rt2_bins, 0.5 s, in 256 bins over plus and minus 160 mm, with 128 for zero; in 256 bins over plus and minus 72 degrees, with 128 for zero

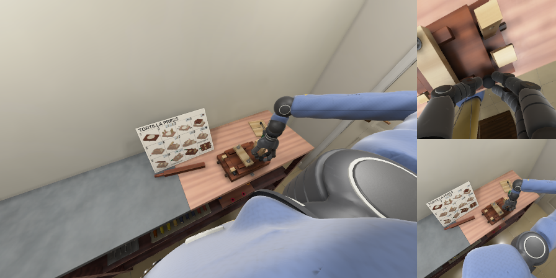R 377 -566 982, -1 0 -100, -54 -84 0, 19, tips 0 -20 176, 15 20 178, -15 22 178. Base. Head -30 49. Camera 120 -50 1702, 57 -32 -75, -50 -87 0

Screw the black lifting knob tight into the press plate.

0 129 126 128 127 128 36 254 128 133 126 128 124 126 128 125 127 128 128 128 128 128
